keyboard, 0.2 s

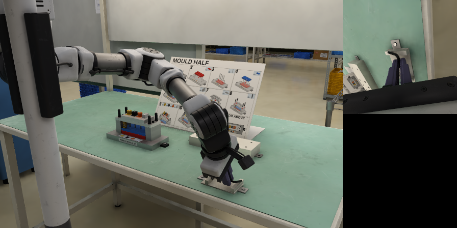R 138 420 756, 28 87 41, -52 50 -70, 5. Base. Camera 452, -1 30 95, 100 2 0

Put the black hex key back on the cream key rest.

> f5 s1 z15
